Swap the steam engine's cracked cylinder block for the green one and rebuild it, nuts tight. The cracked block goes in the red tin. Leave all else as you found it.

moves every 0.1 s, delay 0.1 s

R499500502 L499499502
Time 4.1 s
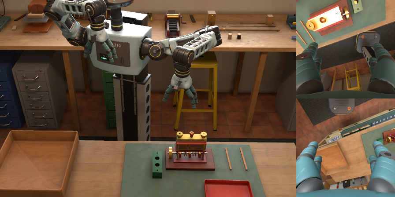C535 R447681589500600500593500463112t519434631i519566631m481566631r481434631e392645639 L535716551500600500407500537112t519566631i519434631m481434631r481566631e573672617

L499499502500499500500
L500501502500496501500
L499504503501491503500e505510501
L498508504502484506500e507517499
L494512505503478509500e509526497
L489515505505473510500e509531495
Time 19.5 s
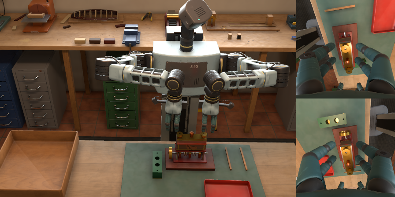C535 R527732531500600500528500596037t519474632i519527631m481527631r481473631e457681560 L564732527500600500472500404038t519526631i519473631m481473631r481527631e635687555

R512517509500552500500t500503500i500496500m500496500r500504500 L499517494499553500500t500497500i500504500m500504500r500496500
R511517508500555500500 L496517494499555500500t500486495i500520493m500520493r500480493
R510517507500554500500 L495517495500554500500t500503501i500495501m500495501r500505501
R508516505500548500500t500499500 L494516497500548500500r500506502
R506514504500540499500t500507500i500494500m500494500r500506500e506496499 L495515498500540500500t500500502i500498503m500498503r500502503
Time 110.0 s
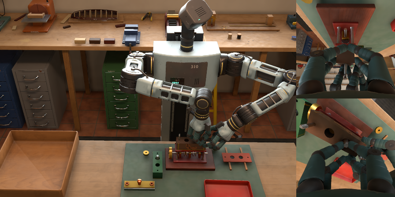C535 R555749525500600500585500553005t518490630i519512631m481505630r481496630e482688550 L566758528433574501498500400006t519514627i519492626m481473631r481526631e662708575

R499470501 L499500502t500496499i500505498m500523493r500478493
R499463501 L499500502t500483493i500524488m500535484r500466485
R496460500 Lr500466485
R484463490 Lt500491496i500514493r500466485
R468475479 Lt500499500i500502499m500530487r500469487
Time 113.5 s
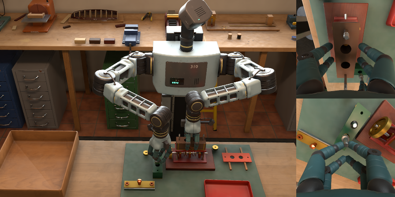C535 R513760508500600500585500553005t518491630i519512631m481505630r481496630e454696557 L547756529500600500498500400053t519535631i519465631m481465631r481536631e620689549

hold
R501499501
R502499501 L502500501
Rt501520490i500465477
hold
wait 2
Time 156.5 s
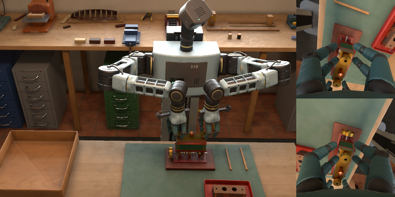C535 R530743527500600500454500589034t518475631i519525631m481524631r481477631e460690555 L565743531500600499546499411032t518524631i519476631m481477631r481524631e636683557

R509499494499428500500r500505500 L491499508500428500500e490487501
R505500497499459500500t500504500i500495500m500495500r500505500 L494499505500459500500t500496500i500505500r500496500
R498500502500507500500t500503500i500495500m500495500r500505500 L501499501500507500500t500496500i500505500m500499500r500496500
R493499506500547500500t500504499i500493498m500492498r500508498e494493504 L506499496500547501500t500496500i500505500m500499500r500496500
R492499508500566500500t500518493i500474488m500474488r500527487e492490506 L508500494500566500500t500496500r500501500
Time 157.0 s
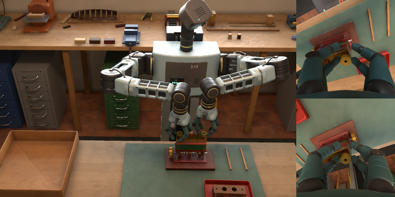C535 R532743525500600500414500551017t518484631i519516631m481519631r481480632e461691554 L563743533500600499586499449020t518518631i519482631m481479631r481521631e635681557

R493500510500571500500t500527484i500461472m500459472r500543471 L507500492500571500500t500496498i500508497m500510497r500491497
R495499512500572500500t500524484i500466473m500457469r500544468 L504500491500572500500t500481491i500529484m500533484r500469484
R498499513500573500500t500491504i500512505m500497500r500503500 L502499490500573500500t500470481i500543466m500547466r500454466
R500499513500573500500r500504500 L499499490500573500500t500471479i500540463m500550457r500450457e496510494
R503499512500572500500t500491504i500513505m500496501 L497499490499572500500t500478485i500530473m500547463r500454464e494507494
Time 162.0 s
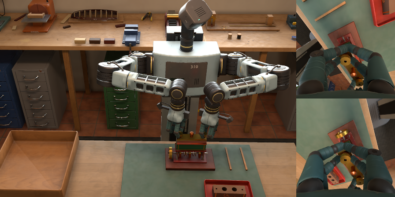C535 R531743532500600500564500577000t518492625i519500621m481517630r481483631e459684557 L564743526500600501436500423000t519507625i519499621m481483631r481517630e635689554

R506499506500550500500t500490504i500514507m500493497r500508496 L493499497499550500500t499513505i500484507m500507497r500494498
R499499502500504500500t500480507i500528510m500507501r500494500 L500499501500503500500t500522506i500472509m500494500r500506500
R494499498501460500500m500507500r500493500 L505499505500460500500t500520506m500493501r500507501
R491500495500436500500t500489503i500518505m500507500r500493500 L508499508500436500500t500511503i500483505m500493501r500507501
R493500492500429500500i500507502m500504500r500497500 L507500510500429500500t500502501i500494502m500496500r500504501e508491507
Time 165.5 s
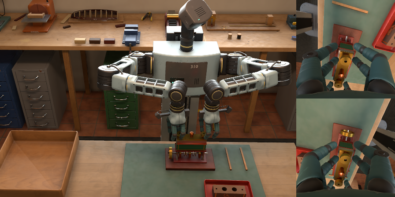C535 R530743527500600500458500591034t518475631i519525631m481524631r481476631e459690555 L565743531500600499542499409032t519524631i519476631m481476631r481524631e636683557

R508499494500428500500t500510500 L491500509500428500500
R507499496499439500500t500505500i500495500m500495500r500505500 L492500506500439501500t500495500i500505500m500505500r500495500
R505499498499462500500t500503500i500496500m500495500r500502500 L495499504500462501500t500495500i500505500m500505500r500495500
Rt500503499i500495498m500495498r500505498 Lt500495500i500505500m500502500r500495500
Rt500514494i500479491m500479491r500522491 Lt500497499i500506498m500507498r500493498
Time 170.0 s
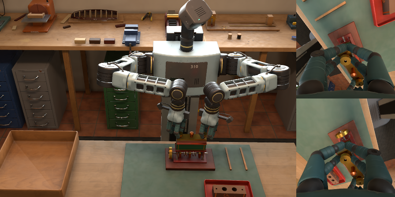C535 R531744532499600500564500577003t519489629i519508627m481518631r481481631e459685557 L564744526500600500437500423001t519511628i519494626m481482631r481518631e635689554

R506499506500550500500t500490502i500512503m500504500r500497500 L493499497500550500500t500511503i500485504m500497500r500503500e493506495
R500499502500504500500t500491501i500510502m500504500r500496500 L500500501500504500500t500510502i500486503m500495500r500505500
R494499498500460500500i500507501m500504500 L506500505499460501500t500506501i500491502m500495500r500505500
R492500494500436500500 L508500508499436501500
R493500492500429500500i500501500m500501500 L507499510500429500500m500499500r500501500e508490507
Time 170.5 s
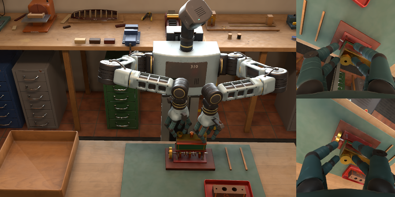C535 R531743533499600500579501562030t519476631i519523631m481523631r481477631e459685557 L564744525499600500421500438032t519525631i519476631m481477631r481523631e635690554

R495500491500428500500 L505499511500428500500
R496500490500428500500 L503499512500428500500t500499500
R499499490500428500500 L500500512500428500500i500501500
R502499490499428500500e505507496 L498500512501428500500
R505500491499427500500e507506495 L495499511501428500500e495488502
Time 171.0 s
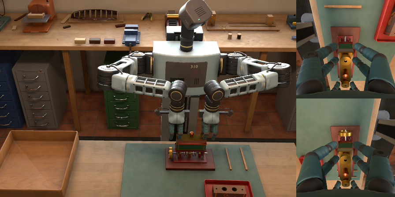C535 R530743528500600500480500598032t519476631i519523631m481524631r481476631e459690555 L565744530500600499521499402032t519524631i519476631m481476631r481524631e637685556

R506500492499427500500t500505500i500495500m500495500r500505500e508506495 L493499510501428500500t500494500i500505500m500506500r500495500e493486502
R508500494500428500500e509508494 L491499509500428500500i500505500
R507499496500439500500t500505500i500495500m500495500r500505500e508506495 L492500507500439500500t500494500i500505500m500506500r500495500
R505499499500462500500t500505500i500495500m500495500r500501500 L495499504500462500500t500495500i500505500m500501500r500499500
Rt500503499i500495499m500495499r500507498 Lt500496499i500506498m500507498r500494498
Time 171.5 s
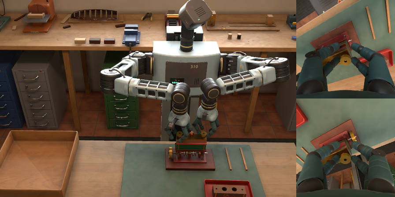C535 R533743525500600500405500532022t519481631i519519631m481520631r481479632e462692553 L562744533500600499595499468020t519518631i519481631m481481632r481520631e634679557

Rt500516493i500476489m500475489r500527488 Lt500485493i500523489m500525488r500476489
Rt500528484i500460472m500458471r500544471 Lt500476486i500536476m500540475r500461476
Rt500530479i500458463m500452459r500550459 Lt500476485i500535475m500543470r500458472
Rt500519487i500472476m500456466r500546465 L500499501t500486491i500521485m500539475r500463477
Rt500513492i500479484m500462475r500540474 Lt500493496i500513492m500531483r500470484
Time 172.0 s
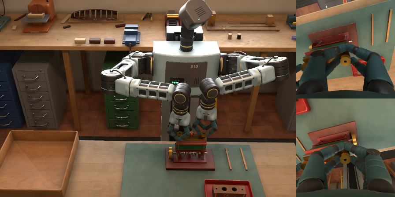C535 R533744525500600500403500525000t519493626i519502625m481516630r481482631e462692553 L562744533500600500597500475000t519506626i519497625m481483631r481517630e634679557

R498499502500509500500t500507496i500487491m500469482r500533482 L501499501500509500500t500499499i500504497m500523489r500479490
R495499504500532500500t500501499i500495497m500477489r500525489 L504499499500532500500t500505502i500495502m500514495r500488496
R492499506500555500500t500496501i500504501m500486494r500516494 L507499497500554500500t500510504i500486505m500504499r500498500
R491499508500568500500t500490503i500514504m500496498r500506498 L508499494500567500500r500497499
R492499510500571500500t500490504i500515505m500498499r500504499 L507500492500571500500t500496498i500505498m500520492r500482493
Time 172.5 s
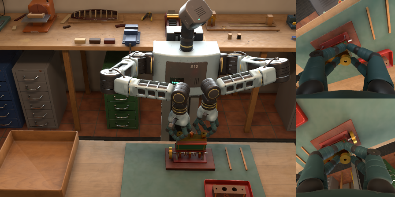C535 R531744526500600500422500563000t519490627i519505625m481517631r481481631e460691555 L564744532500600500578500437008t519514629i519489628m481481631r481519631e636683557

R494500511500572500500t500504498i500495497m500480491r500522490e495491505 L505500491499572500500t500478488i500530481m500539476r500462477
R497500512500572500500t500524487i500468478m500459473r500543472e497489505 L503500490499572500500t500467475i500544459m500551453r500450455
R499499513500572500500t500536473i500455454m500449450r500554448 L500499490499572500500t500474479i500535464m500552450r500450452
R501499513501572500500t500526480i500466465m500450451r500552450 L497499490500572500500t500480486i500528475m500548460r500453462e495507495
R504499512501572500500t500520486i500473475m500454460r500549459 L495499491500572500500t500486491i500521483m500543469r500459471
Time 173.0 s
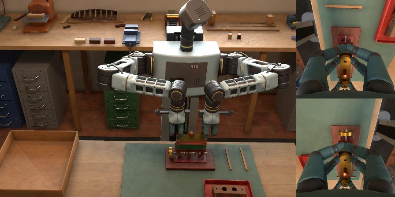C535 R530744531500600499522501598000t519493625i519501622m481516630r481482631e458687557 L565744528499600500478500402000t519506625i519498623m481483631r481517630e636688555

R506499511501572500500t499517489i500477480m500456465r500546464 L493499492499573500500t500489493i500518486m500540473r500461474
R507499509500573500500t499505496i500491493m500469481r500534480 L491499494499573500500t500499499i500505496m500527486r500474487
R506499506500554500500t500488504i500514505m500493497r500509496 L492499497499554500500t500514504i500485505m500506497r500495497
R500499502500508500500t500479507i500527509m500507501r500495501 L499499501500508500500t500521506i500474508m500494500r500506501
R494499499500464499500t500481506i500526508m500507501r500494501 L505499505499463500500m500493500r500506500e506495504
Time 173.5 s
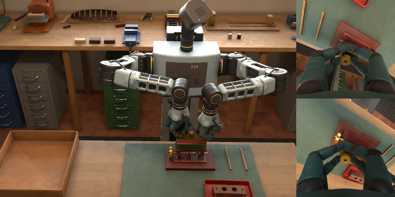C535 R533744534499600500592501538000t518490625i519503622m481517630r481482631e460683557 L562744524500600501408500462000t519510626i519496624m481482631r481518630e633691553

R491499496500437500500t500489503i500517505m500507501r500494501 L508499508500437500500t500509503i500485504m500493501r500506501e509491507
R492500493500429500500t500498500i500506501m500504500 L507499510500429500500i500495501m500497500
R494500491500428500500t500501500i500501501m500501500r500499500e498509498 L505500511500428500500t500499500r500501500
R497500490500428500500t500502500 L503500511500428500500t500498500i500501500m500501500
R499499490500428500500t500502500i500499501m500499500 L501500512500428500500
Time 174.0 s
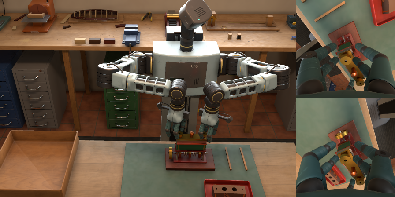C535 R530744531500600500526500597038t518473631i519527631m481524631r481476631e458688557 L565744528500600500474500403038t519527632i519473631m481476631r481524631e637687556

R502500490499428500500t500502500i500498500 L498499513500428500500t500498500i500502500
R504500490499428500500 L496499512500428500500
R506500492499428500500t500509500i500492500m500495500r500506500 L493499510500428500500t500491499i500508500m500505500r500495500e494487502
R508499494499428500500t500510500i500490500 L491500508500428500500t500495499i500510500e491486501
R507499497499446500500t500505500i500496500m500495500r500506500 L493500506501446500500t500495500i500504500m500505500e491489500
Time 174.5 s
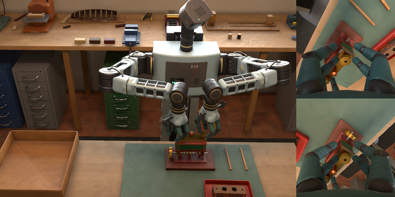C535 R531744526500600500425500566027t518479631i519522631m481522631r481478631e461692554 L564744532500600499576499434027t519521631i519478631m481478631r481522631e635682557

R501499501500492500500t500504500i500495500m500495500r500500499 L499499502501492501500t500495500i500505500m500505500r500496500
R495500504500536500500i500496500m500495500r500500499 L505499498500536501500m500501500r500495500
R492500508500563500500t500508497i500489496m500490496r500513495e493492505 L508499495500563500500t500498499i500504499m500505498r500496499
R493500510500571500500t500517492i500475487m500474487r500530487 L507500493500571500500t500488495i500521491m500523490r500478491
R495499511500572500500t500525486i500465477m500462476r500542476 L505500491500572500500t500478487i500535478m500538477r500463477
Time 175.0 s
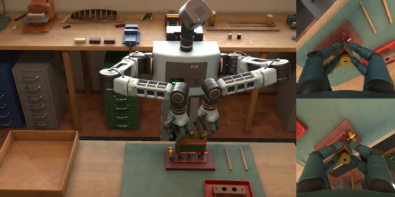C535 R531744527500600500438500578008t518488630i519512630m481517631r481480631e459691555 L564744532500600500562500422014t519515630i519485630m481481631r481519631e637684557

R497499512500572500500t500517490i500474483m500465479r500539478 L503500490499572500500t500474484i500538471m500545468r500456468
R499499513500572500500t500510494i500484490m500470484r500533483 L500499490499572500500t500483489i500524480m500542471r500459472e498508496
R501499513500572500500t500503498i500493496m500479490r500524490 L498499490499572500500t500490494i500516488m500535479r500467480e495507495
R504499512501572500500t500497501i500503501m500488496r500515495 L495499491499572500500t500496498i500508495m500527487r500474488e493507494
R506499511501572500500t500495502i500506502m500491497r500512496 L493499492499573500500t500499499i500504497m500524489r500477490e491508493
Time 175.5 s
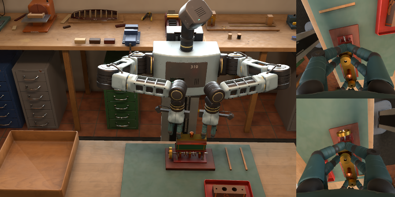C535 R530744531500600499543501590000t518493627i519504626m481517631r481481631e458687557 L565744527499600500457500410000t519508626i519498625m481483631r481517630e636689555

R508499509501573500500t500491502i500511503m500495498r500507497 L491499494499573500500t500505501i500495501m500515494r500486494e490508493
R506499506500554500500t500487503i500516504m500502499r500499499 L492499497500554500500t500514504i500483505m500501499r500499499e491506494
R500499503500508500500t500487503i500516504m500505500r500496500 L499499501500508500500t500517504i500477506m500494500r500505500e499501499
R494499499500464500500m500505500r500496500 L505499504499463500500t500513503i500481505m500494500r500506500
R492500495500437500500t500496500i500506501r500496500 L508499508499437500500t500505501m500495500
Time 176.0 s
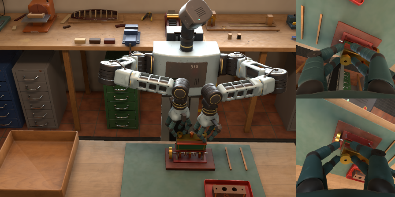C535 R532744534499600500590501544027t518478631i519521631m481521631r481479631e459684557 L563744525500600501410500456026t519523630i519481630m481479631r481521631e634690553

R493500493500429500500i500502500m500502500r500498500e495510499 L507499510500429500500i500496500m500498500
R495500491500428500500 L506500511500428500500t500499500i500499500r500501500
R497499490500428500500 L503500511500428500500i500501500e503490505
R499499490500428500500t500501500i500499500 L501500512500428500500t500499500r500499500e502489505
R501500490499428500500 L498499512500428500500e499488504
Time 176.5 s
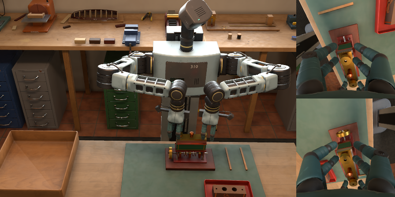C535 R530744530500600500504500600033t518475631i519524631m481524631r481476631e458689556 L565744529500600499496499400034t519525631i519475631m481476631r481524631e637686556

R504500491499428500500 L496499512501428500500e497490502
R506500492499428500500t500508500i500495500m500495500r500505500 L493499511500428500500t500491500i500509500m500505500r500491500e494489501
R508499493500428500500t500504500 L491500509500428500500t500490500i500510500r500496500e492488500
R508500495500437500500t500504500i500495500 L491500507500437500500t500495500i500504500r500496500e491489500
R505500498500460500500t500504500i500495500m500495500r500499500 L494499504500460501500t500497500i500504500m500504500r500501500
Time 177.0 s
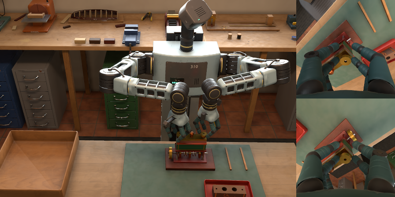C535 R532744526500600500418500557024t518481631i519521631m481521631r481479631e461692554 L563744533500600499582499443021t519518631i519481631m481479631r481520631e635682557

R502500501499482499500i500495500m500495500r500499500 L497499503500482501500t500498500m500505500
Rm500495500 Lt500499500i500501500m500501500r500499500
R500499501t500506498i500489496m500488496r500514496 Lt500494497i500510496m500511496r500488496
R500499501500500500500t500518491i500473485m500471485r500532485 Lt500484492i500524488m500525488r500472488
Rt500527483i500462471m500459470r500544471 Lt500476487i500535478m500537477r500461477
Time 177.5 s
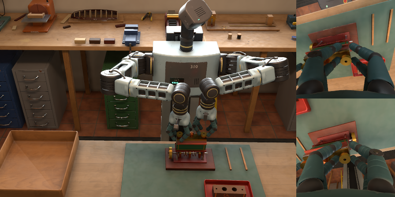C535 R533744525501600499403501525007t518488630i519511629m481517631r481480631e462693553 L562744533500600499597500476008t519512629i519488629m481482631r481519631e634680557

R499499502500509500500t500518489i500474481m500462475r500540476 L502499500500509500500t500481489i500529480m500538475r500460475
R495499503500532500500t500511494i500483489m500468481r500533482 L505499498500532500500t500488493i500519487m500533481r500466481
R492499505500555500500t500504497i500492495m500477488r500525488 L507499496500554500500t500494497i500510494m500525488r500474488
R492499508500568500500t500498501i500501500m500486494r500516494 L508499494500567500500t500500499i500501498m500516493r500483493
R493499510500571500500t500492503i500510504m500495498r500506498e494491505 L507499492499572500500t500507503i500492503m500507498r500493498
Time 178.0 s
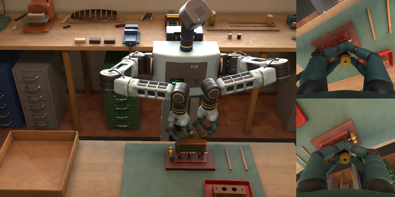C535 R531744526500600499422501563000t518492627i519503625m481516631r481481631e460692555 L564744532499600500578500437000t519507627i519496626m481483631r481518631e636684557

R494499511501572500500t500491503i500512504m500497499r500503499e495489505 L505499491499572500500t500509503i500489504m500503499r500497499
R496499512501572500500t500496501i500506502m500493497r500508497 L502499490499572500500t500505502i500493502m500507498r500494498
R499499512501572500500t500512494i500484491m500474487r500527488 L500500490499572499500t500490495i500513492m500524489r500476489e496508495
R501499512500572500500t500527484i500463473m500457469r500545470 L497500490499573499500t500476486i500532477m500540474r500460474e495507495
R504499512500573500500t500533474i500457456m500449449r500553449 L495499491499573500500t500469477i500541461m500550455r500450455e492507494
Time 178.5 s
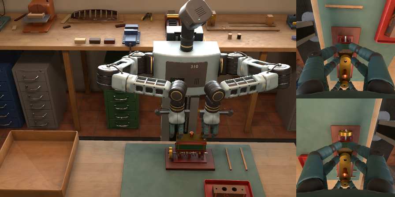C535 R530744530500600500522500598000t518492627i519505625m481517630r481481630e458687557 L565744528499600500478500402000t519508627i519494625m481482631r481517631e636688555

R506499511500573500500t500526479i500466463m500450452r500550453 L493499492500572500500t500476482i500533468m500548459r500452459e491508493
R508499509501572500500t500513491i500480483m500462474r500538474 L491499494500572500500t500489493i500518487m500535478r500465478e490507493
R506499507501553500500t500492503i500508503m500490496r500511496 L492499497499554500500t500510503i500491503m500509496r500491496
R500499503500508500500t500481506i500525508m500506501r500494501 L499499501499508500500t500521506i500476508m500494501r500506501
R494499499500464499500t500481506i500525508m500507501r500493501 L505499505499464500500i500475507m500493501r500507501
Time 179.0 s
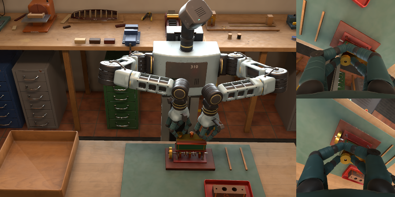C535 R533744534499600500593501536000t518490627i519504624m481518631r481482630e460683557 L562744524500600501407500464000t519511627i519495624m481482630r481518630e633690553

R491499496500437500500t500487503i500519505m500507501r500493501 L508499508500437500500t500512503i500482505m500493501r500507501
R492500493500429500500t500496500i500508501m500504500r500496500 L507499510500429500500t500503500i500493501m500496500
R494500490500428500500i500502500m500501500r500499500 L505500511500428500500m500499500r500501500
R497500489500428500500t500501500e500508497 L503500511500428500500t500499500e504490506
R499500490500428500500t500501500i500499500r500501500 L500500512500428500500t500499500i500501500m500501500e502488505
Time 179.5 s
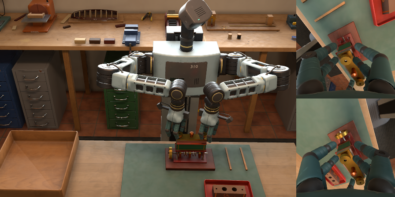C535 R530744531500600500526500597036t518474631i519526631m481524631r481476631e458689556 L565744528500600499474499403036t519526631i519474631m481475631r481525631e637688555

R502499491499428500500t500502500 L498499513500428500500e500488504
R504499491499428500500 L496499512500428500500t500499500r500499500e497489502
R506499492499428500500t500508500i500492500m500495500r500505500 L494499511500428500500t500491500i500508501m500505500r500495500e494489501
R508500493499428500500t500510500i500490500 L492500508500428501500t500490500i500510501e492488501
R507500496500446500500t500504500i500494500m500495500r500505500 L493500506501446501500t500495500i500506500m500505500r500495500
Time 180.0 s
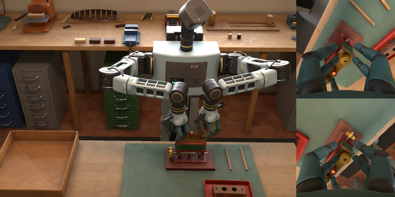C535 R531744526500600500425500566027t518479631i519522631m481522631r481478631e461692554 L564744532500600499575499434027t519521631i519478631m481478631r481522631e635682557

R501500501500492500500t500504500i500496500m500495500r500499500 L499499501501492500500t500496500i500506500m500505500r500495500
R495499505500536500500i500497499m500496499r500504499 L505499498500536500500t500499500i500501500m500501500r500497500
R492499508499563500500t500515494i500478490m500477490r500524490 L507499495500563500500t500492497i500512496m500512496r500488496
R493500510500571500500t500527484i500461474m500459473r500543473 L507500493500570500500t500482491i500527486m500528486r500472486
R495500511500572500500t500531478i500458463m500452460r500550460 L505500491500572500500t500475486i500536476m500539476r500461475
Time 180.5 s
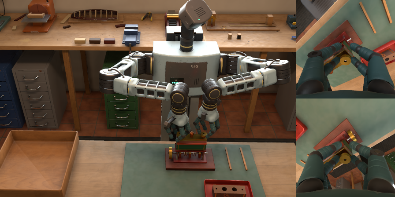C535 R531744527500600499438500578000t518492628i519507627m481517631r481481631e459691555 L564744532500600500562500422007t519512630i519489630m481481631r481518631e637685556

R497499512500572500500t500520486i500471476m500456466r500545466e496490505 L503500490500572500500t500484491i500525483m500536479r500465479e500509496
R499499513500572500500t500513491i500479484m500463475r500539475e498488504 L500499490499572500500t500491495i500516490m500530484r500471484e498506497
R501499513500572500500t500508495i500487491m500470483r500532483 L498499490499572500500t500497499i500507496m500521491r500479491
R504499512501572500500t500502499i500495497m500478490r500524490 L495499491499573500500t500504502i500497501m500512496r500489496
R506499510501573500500t501500500i500499498m500481491r500521491 L493499492499573500500t500505502i500494502m500509497r500492497
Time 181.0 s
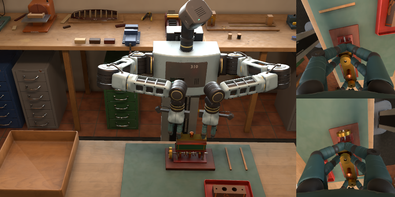C535 R530744531499600499543501590000t518493626i519503625m481517630r481482631e458687557 L565744527500600500457500409000t519508627i519496626m481482631r481517631e636689555

R508499509500573500500t500493502i500507502m500489495r500513495 L491499494500572500500t500509502i500490503m500504498r500496498
R506499506500554500500t500485504i500518505m500500499r500501499 L493500497500554500500t500512503i500484504m500498500r500502500
R500499503500508500500t500482504i500522506m500506500r500495500 L499499501500508500500t500513502i500484503m500495500r500505500
R494499499500464499500t500488503i500517505m500506501 L505499505499464500500t500508501r500505500e506495504
R491499496500437499500i500509502r500495500 L508499508499437500500e510492507
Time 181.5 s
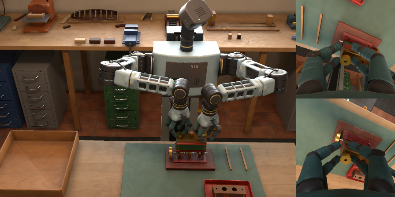C535 R532744534499600500590501544028t518477631i519521630m481521631r481479631e459685557 L563744524500600501410500456027t519522631i519480631m481478631r481522631e634691553

R492499493500429500500t500499500i500503500m500502500r500498500 L507500510499429500500e508490507
R494500491500428501500t500501500i500500501 L505500511500428500500r500500501
R497500489500428500500i500499500e501508497 L503499511500428500500t500499500i500501500r500499500
R500500489500428500500 L501500512501428500500i500501500
R502500490499428500500t500501500 L498499512500428500500
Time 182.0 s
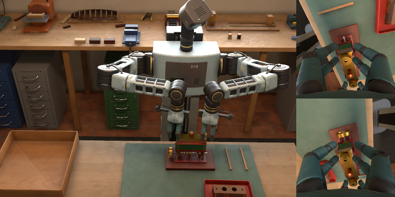C535 R530744530500600500504500600034t518475631i519525631m481524631r481476631e458689556 L565744529500600499496499400032t519524631i519476631m481476631r481524631e637686556

R504500491499428500500i500499500 L496500512500428500500
R506500492499428500500t500509500i500491500m500496500r500505500 L493499511500428500500t500496500i500504500m500505500r500495500e494487502
R508499494499428500500t500505500i500490500 L491499509500428501500
R508499496499437500500t500505500i500495500m500496500 L492499506500437500500t500496500i500504500r500495500
R505499498500459500500t500505500i500495500m500496500r500499500 L495499504500460500500t500496500i500504500m500505500r500500499
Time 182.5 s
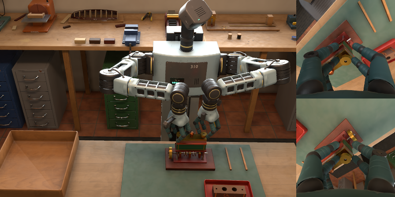C535 R532744525500600500412500548021t518481631i519518631m481521631r481479631e461693554 L563744533500600499588499452024t519520631i519480631m481480631r481521631e635681557

R502500500m500496500r500499500 L497499503500482500500t500496500i500504500m500499500r500501500
Rt500503500m500496500 Lt500496500i500504500m500499500
Rt500502499i500498499m500498499r500503499 L500500501t500494497i500510496m500513495r500487496
Rt500508496i500487494m500487495r500515495 Lt500479490i500531483m500535482r500465482
Rt500516492i500477488m500476489r500526489 Lt500469479i500544464m500549462r500451462
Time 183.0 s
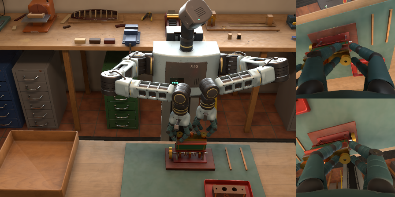C535 R533744525500600500403500524012t518486631i519514631m481518631r481479631e462694553 L562744533500600499597499475008t519513629i519488629m481482630r481518631e634680557

R500499501500502500500t500521489i500469481m500467481r500535481 L500499501500502500500t500474481i500537467m500549459r500451459
R497499503500520500500t500514492i500478486m500468482r500533482 L503499499500520500500t500480487i500529476m500546466r500455466
R494499505499544500500t500507497i500488493m500477489r500525489e494493504 L507499497500544500500t500486491i500522483m500540474r500461474
R492499507499563500500t500501500i500497499m500486495r500515495e492492505 L508499495500562500500t500492495i500514490m500533482r500467482
R492499509500570500500t500494503i500507503m500496499r500505499e491491506 L508500493500570500500t500498499i500506496m500525489r500475489
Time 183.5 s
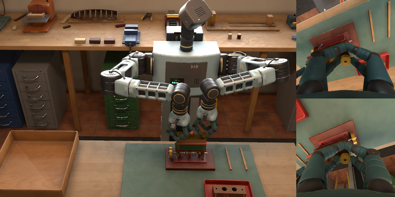C535 R532744526500600499416500554000t518493628i519504626m481516630r481481630e460692554 L563744533500600500584500446000t519507626i519497625m481483630r481517630e636683557

R494499511500572500500t500493502i500509503m500498499r500503499e493492505 L506500491500572500500t500504501i500497501m500516494r500484494
R496499512500572500500e496492504 L504500490500572500500t500510503i500488504m500506498r500494498
R498500512500572500500t500502499i500498499m500490497r500511497e497491504 L501500489499572500500t500509504i500487505m500505499r500496499
R500500512501572500500t500512494i500483491m500478490r500523490 L499500490499572500500t500496499i500505498m500521492r500480492
R503499512501573499500t500522487i500469479m500464478r500538478 L496500491499573500500t500477487i500530479m500542473r500460474
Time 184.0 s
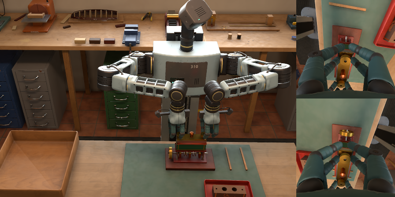C535 R530744530499600499511501599005t518488629i519510628m481517630r481480631e458688556 L565744528499600500490500401013t519516630i519487629m481481631r481518631e637688555

R505499511501573500500t500524485i500467473m500458469r500544469 L494500491499573500500t500468478i500541463m500550457r500451458
R507499509500572500500t500515490i500477482m500464477r500538477 L491499493499572500500t500481487i500527476m500544468r500456469e490506493
R508499508500569500500t500499499i500498497m500483492r500518492 L490499495500569500500t500500499i500504497m500522489r500478489e488504493
R503499504500532500500t500483504i500519505m500503500r500499500 L495499499499532500500t500517505i500480506m500498499r500501499
R496499501500484500500t500481505i500524506m500507501r500495501 L502499503499484500500t500520506i500474508m500493501r500506501
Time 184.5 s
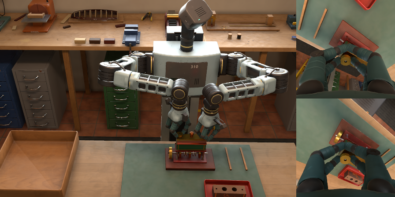C535 R533744534499600500593501537000t518492626i519504625m481517630r481482630e460684557 L562744524500600501407500463000t519509626i519497623m481483631r481518631e633691553

R492499497500447500500i500520506m500507501r500494501 L507499507499447500500t500516505i500478507m500493501r500507501
R491499494500432499500t500494502m500506501r500494501 L508499509500432500500m500494500
R493500491500429500500i500503501m500503500r500498500e496510499 L506500510500429500500t500501500i500497501m500498500r500503500e507491506
R496500490500428500500m500501500e499508498 L504500511500428500500t500499500r500501500
R498500490500428500500t500501500m500499500 L502500512500428500500m500501500r500499500
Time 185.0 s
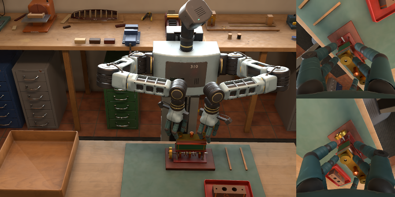C535 R530744531500600500537500593034t518475632i519525631m481525631r481476631e458688556 L565744527499600499463499407036t519526631i519474631m481475631r481524631e637688555

R500500490499427500500 L500499513501427500500t500499500i500501500
R503499490499428500500i500499500 L497499512501428500500t500499500
R505500492499428500500t500504500i500497500m500496500r500504500 L495499511501428500500t500497500i500503500m500504500r500496500
R508500493499428500500t500513500i500488500m500488500r500512500 L492500509500428500500t500488500i500511500m500512500r500487500e492487501
R509500495500431500500t500513500i500488500m500488500r500512500 L491500508500431500500t500487500i500512500m500512500r500488500
